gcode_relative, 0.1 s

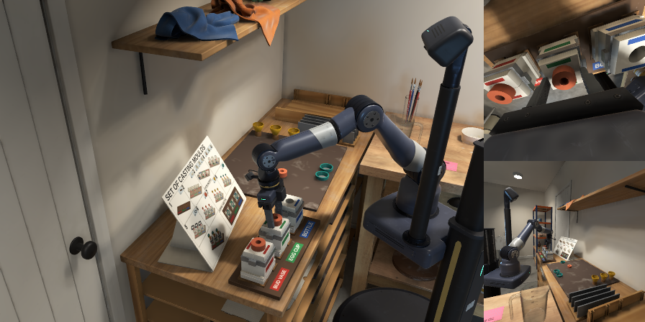R 203 550 133, -15 -9 -99, 50 -87 0, 62. Base. Camera -743 1324 1050, 72 -49 -50, -57 -82 -1

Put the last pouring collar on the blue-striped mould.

G91 G1 X-0.5 Y0.6 Z9.4
